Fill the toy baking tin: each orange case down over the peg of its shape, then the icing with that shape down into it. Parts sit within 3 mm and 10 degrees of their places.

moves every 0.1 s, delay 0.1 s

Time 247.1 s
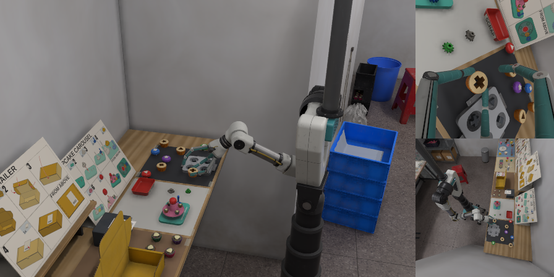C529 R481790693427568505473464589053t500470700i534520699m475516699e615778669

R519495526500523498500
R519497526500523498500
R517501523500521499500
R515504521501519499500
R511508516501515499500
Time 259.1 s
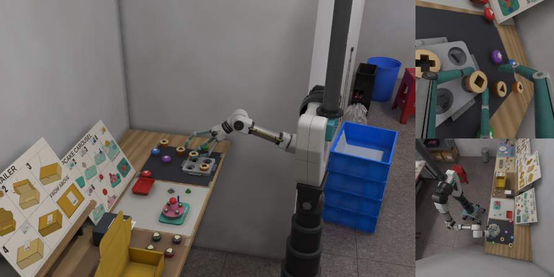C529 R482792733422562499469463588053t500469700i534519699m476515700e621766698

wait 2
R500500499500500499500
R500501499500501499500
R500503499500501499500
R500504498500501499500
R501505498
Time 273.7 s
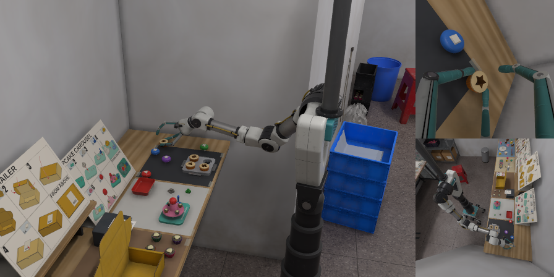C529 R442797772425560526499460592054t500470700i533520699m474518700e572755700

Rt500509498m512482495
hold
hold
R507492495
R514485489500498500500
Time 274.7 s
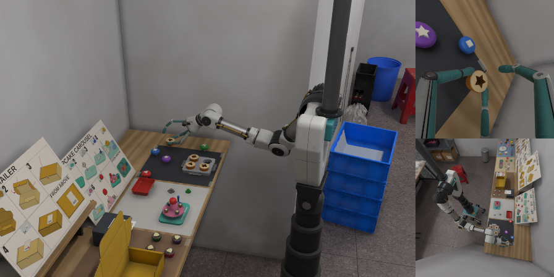C529 R454790764424561522495460592054t500470699i533520699m474516700e587761700

R555487458499491499500
R555490457499491499500
R555492457499491499500
R555496457499492500500
R554500458500492500500
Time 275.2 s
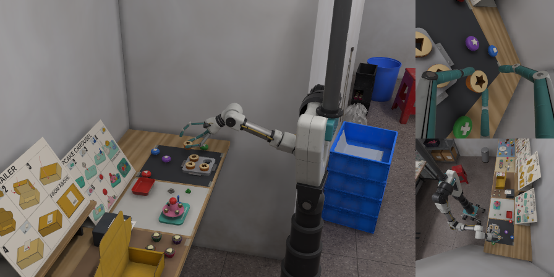C529 R475785748422561514485460591054t500470699i533520699m474516700e614766699

R550506462500492500500
R542511467500493499500
R529516477
R517516486499497500500
R508512493
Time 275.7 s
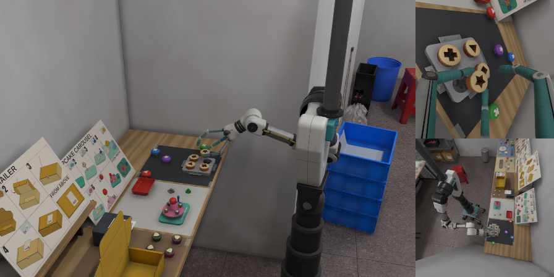C529 R497789731421562505475461588054t500470699i533520699m474516700e637765694

hold
hold
hold
hold
R500500498
R500501498501499499500
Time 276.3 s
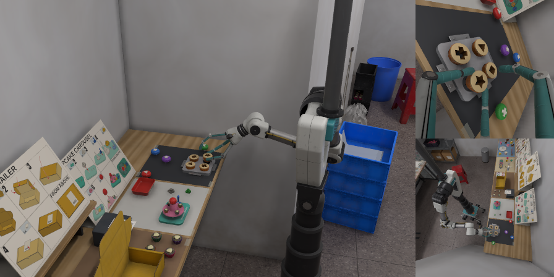C529 R499792729421561503474461588054t500470699i533520699m474516700e640765692

R500503499
R500504499
R500505499
R500505499
R501506499
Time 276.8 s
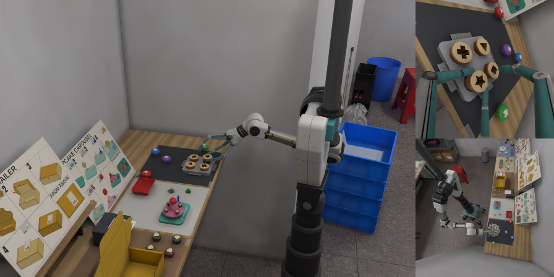C529 R499794729422562503473461588054t500470699i533520699m474516700e639765692

R501506499
hold
R500501499
hold
hold
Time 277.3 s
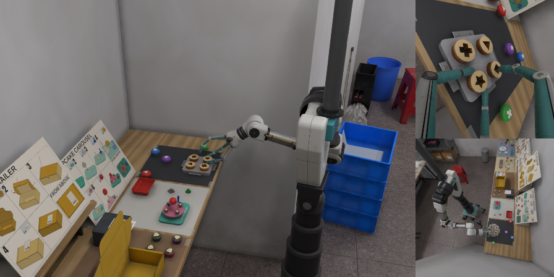C529 R499796729422562503473461588054t500470699i533520699m474516700e639765692

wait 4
R500499499
hold
hold
Rt500501500m500499500
Rt500499500m500500501
Ri501501500m499500500
Rt500499500i502501500m499500500
Rt500498500i503501500m498500499
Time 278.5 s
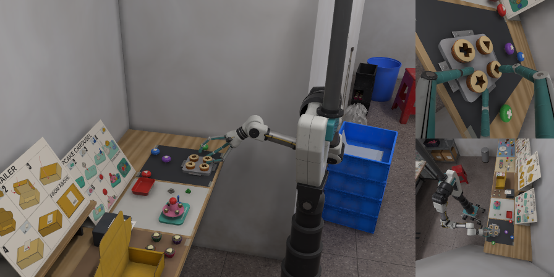C529 R499796729422562503473461588057t500468699i535521699m472517700e639765692

Rt500497500i503502500m498501500
Rt500494500i503502500m494503499
Ri501501500
R500498499i499499500m496501499
R498490498501499500500i498498500m499500500
R494481496501497500500t500499500i497498500
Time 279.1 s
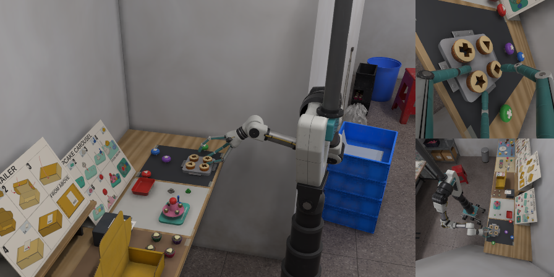C529 R499796729422562503473461588067t500462699i537522699m466520699e639765692

R482473492501493499500
R468471488501488497500
R455474484502483496500
R447479482502480495500
R444485480502479495500
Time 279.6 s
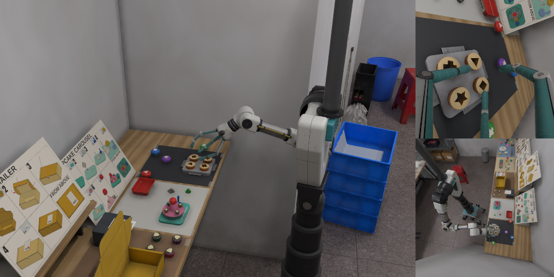C529 R487787724424565493458460582066t500461699i534520699m466520699e630762702

R442489479502478495500
R442493478502478495500
R441496478502477495500
R441499478502477495500
R440501477502478495500
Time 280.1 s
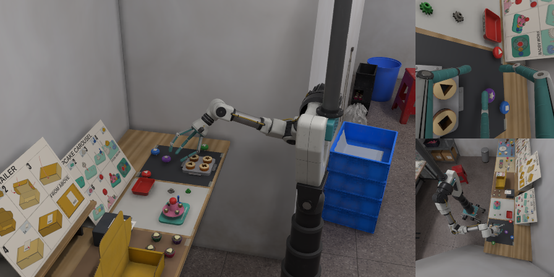C529 R465784715434570473434462565066t500461699i534520699m466520699e600754714

R439503477503478495500
R439505476503478495500
R444507477503480496500
R451509479502483497500
R465510483502488497500
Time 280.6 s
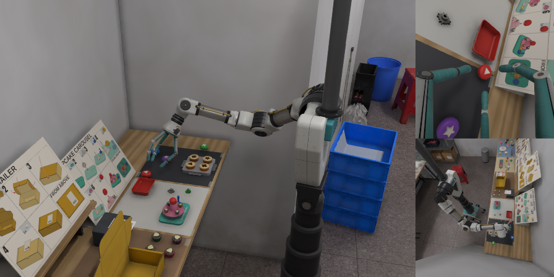C529 R439787705451575456414466538066t500461699i534520699m466520699e563741710

R477509487502492498500
R489506493
R496503497
hold
R501499499
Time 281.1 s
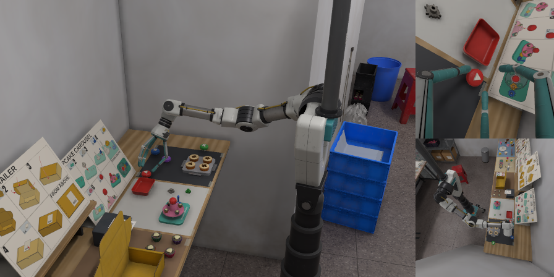C529 R429791700459577451409468526066t500461699i534520699m466520699e546730702

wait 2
R500504496
R499509494
R498513493
R497513494500500500500
R498510494
